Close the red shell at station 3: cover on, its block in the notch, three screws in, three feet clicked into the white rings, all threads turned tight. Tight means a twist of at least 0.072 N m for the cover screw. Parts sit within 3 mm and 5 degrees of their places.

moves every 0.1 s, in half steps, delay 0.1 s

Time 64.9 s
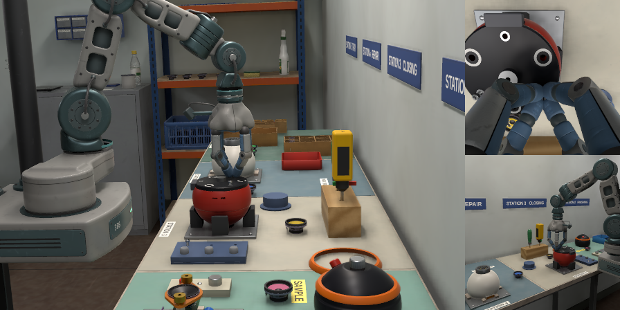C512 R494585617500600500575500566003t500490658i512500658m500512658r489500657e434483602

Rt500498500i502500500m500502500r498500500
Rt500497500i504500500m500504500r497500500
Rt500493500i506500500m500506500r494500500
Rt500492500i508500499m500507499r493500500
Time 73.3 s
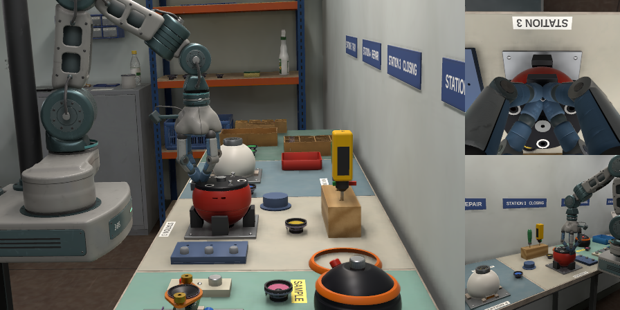C512 R476585608500600500575500566004t500489657i512500657m500512657r489500657e416480599

hold
hold
R502500498
hold
hold
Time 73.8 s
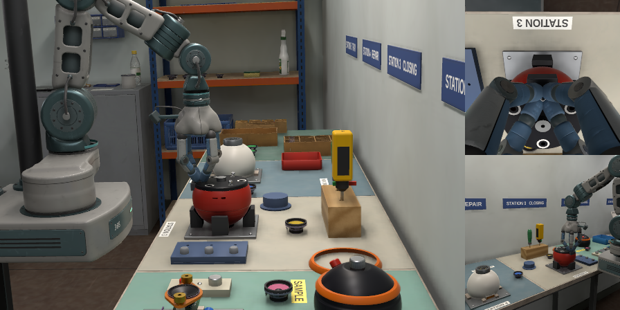C512 R476585608500600500575500566004t500489657i512500657m500512657r489500657e416480599

hold
Rt500504498i493500496m500493496r506500497
Rt500501499i498500499m500498499r502500499
Rt500499500i501500500m500501500r499500500
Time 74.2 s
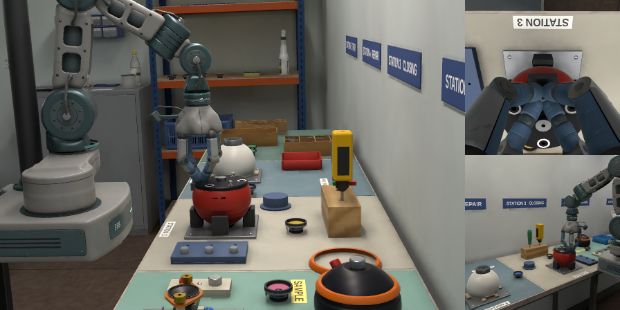C512 R476585608500600500575500566005t500489657i512500657m500513657r488500657e416480599

Rt500497500i503500500m500503500r497500500
Rt500495500i505500500m500505500r495500500
Rt500493500i507500500m500507500r493500500
Ri505500500m500505500
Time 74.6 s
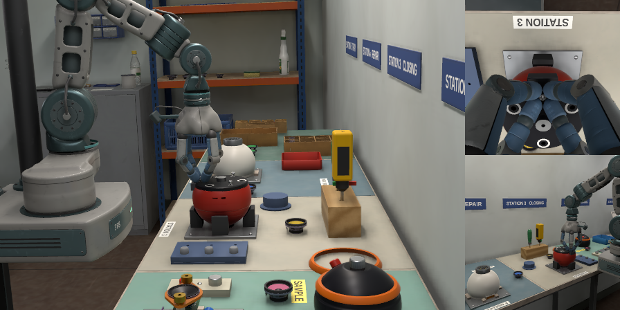C512 R476585608500600500575500566015t500483657i517500657m500517657r484500657e416480599

hold
R500498500t500499500
R502484500
R507470505
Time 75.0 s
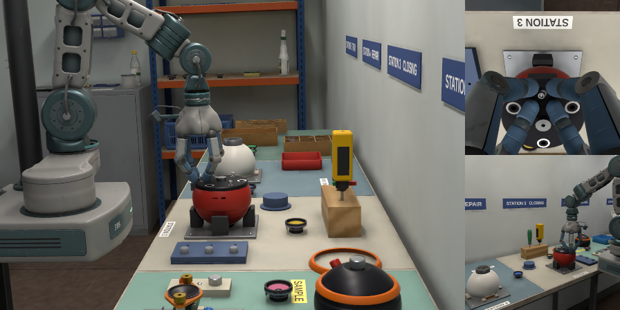C512 R476585608500600500575500566021t500480657i520500657m500520657r480500657e416480599

R528468516
R551476527
R560490532
R558500532
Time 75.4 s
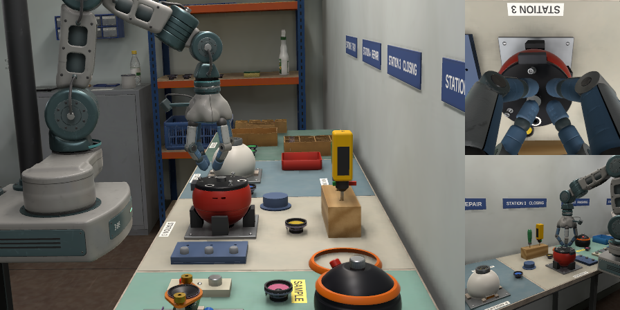C512 R485579613500600500575500566021t500480657i520500657m500520657r480500657e422481600

R549508527e549516514
R540516521e539516513
R523524511e527510508
R510526503e518506504
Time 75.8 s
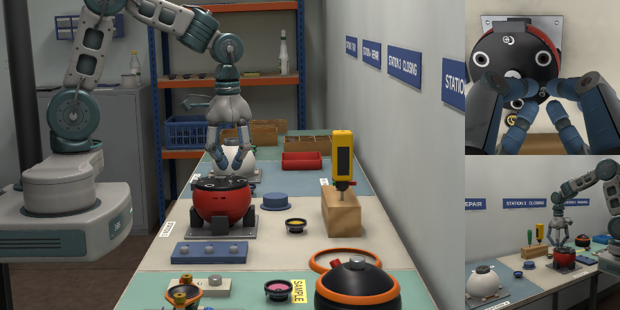C512 R494582617500600500575501566021t500480657i520500657m500520657r480500657e432484603

R502522500e508506503
R498514500
hold
R500502500
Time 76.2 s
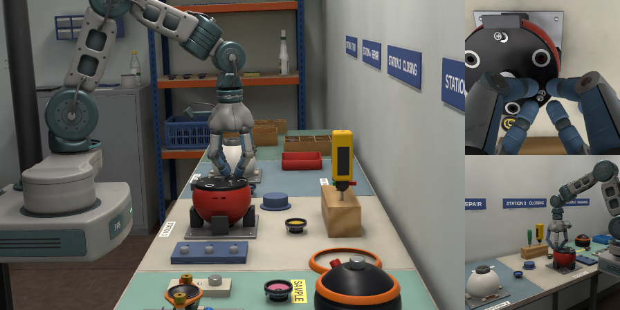C512 R494585617500600500575500566021t500480657i520500657m500520657r480500657e433485603

hold
hold
hold
Rt500504500i495500500m500495500r504500500
hold
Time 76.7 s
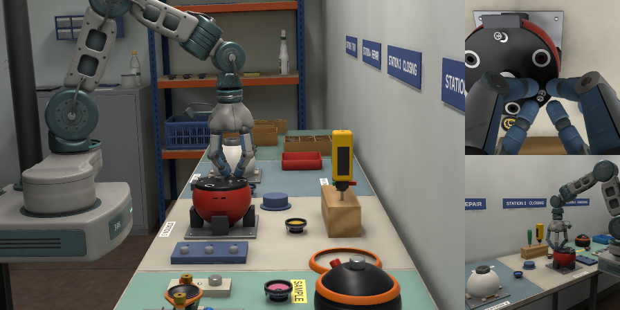C512 R494585617500600500575500566021t500480657i519500657m500520657r480500657e433485603

Rt500504500m500495500r504500500
R500500498t500504500i495500500m500495500r504500500
Rt500504500i495500500m500495500r504500500
Rt500504500i495500500m500495500r504500500
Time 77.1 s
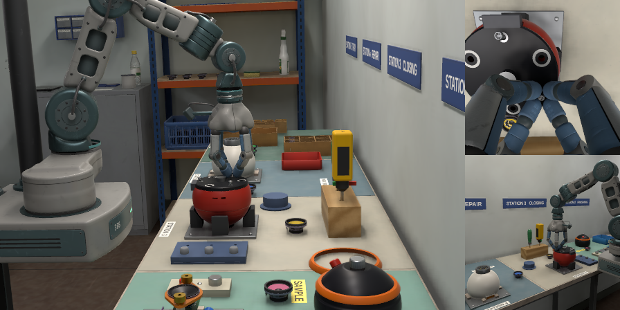C512 R494585617500600500575500566009t500486657i513500657m500514658r485500657e433485603

Rt500501500i495500500m500497500r502500500
Rt500502499i496500498m500496498r504500498
R500502500t500504497i494500496m500493495r507500496
Rm500493496
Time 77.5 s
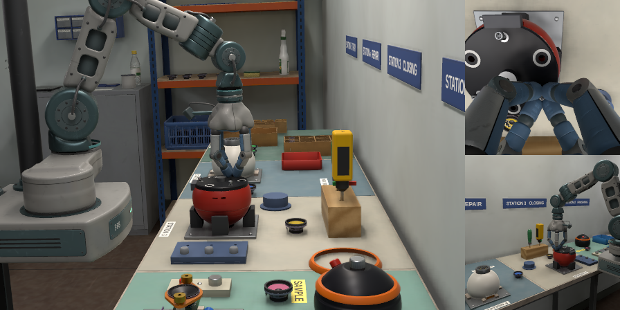C512 R494585617500600500575500566006t500487658i511500658m500512658r487500658e433485603

Rt500503498r506500497
Rm500495497r505500497
hold
hold
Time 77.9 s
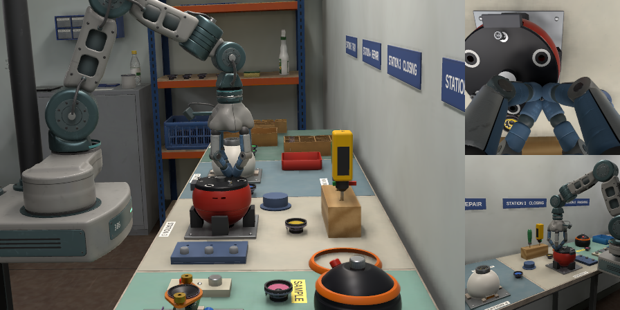C512 R494586617500600500575500566005t500487657i511500657m500511657r487500657e433485603

hold
Rt500502499i498500499m500497499r503500499
Rt500499500i501500500m500500501r501500500
Rt500498500i502500500m500502500r498500500
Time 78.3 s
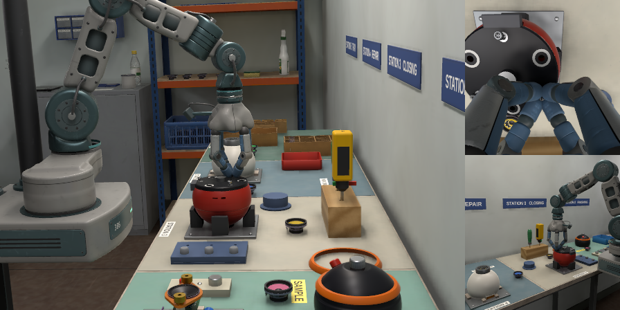C512 R494585617500600500575500566006t500487657i512500657m500512657r487500657e433485603

Rt500496500i504500500m500504500r496500500
R500500500t500494500i507500500m500507499r494500500
Rt500496500m500506500
hold
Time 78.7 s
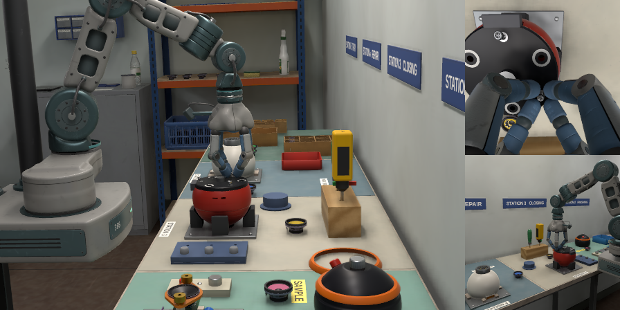C512 R494585617500600500575500566016t500482657i517500657m500517657r482500657e433485603

hold
hold
hold
hold
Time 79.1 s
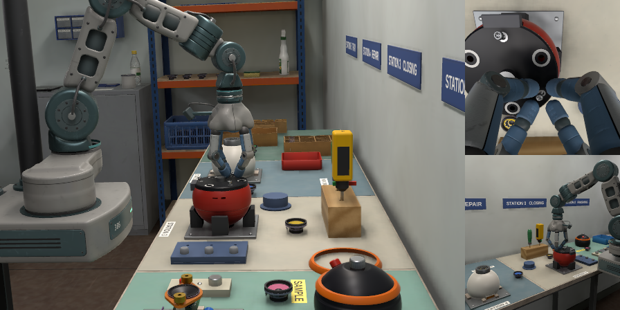C512 R494585617500600500575500566019t500481657i519500657m500519657r481500657e433485603

Rt500504500i495500500m500495500r504500500
hold
Ri495500500m500495500r504500500
Rt500504500i495500500m500495500r504500500
Ri495500500m500495500r504500500
Rt500502500i495500500m500495500r500500501
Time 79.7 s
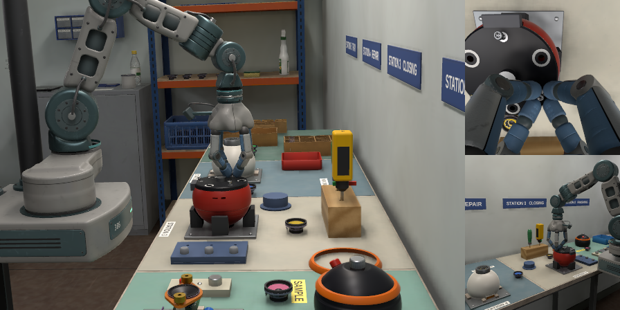C512 R494585617500600500575500566008t500486657i513500657m500513658r485500657e433485603

Rt500498500i495500500m500495500r499500500
Ri494500499m500500499
Rt500503499i496500498m500496498r505500498
Rt500506498i493500495m500489494r510500496
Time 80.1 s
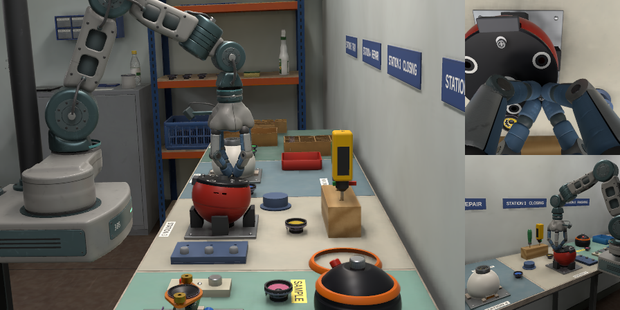C512 R494585617500600500575500566009t500485657i509500658m500513659r485500658e433485603

Rt500506498i493500495
hold
hold
Rt500503501i496500501m500494500r503500501
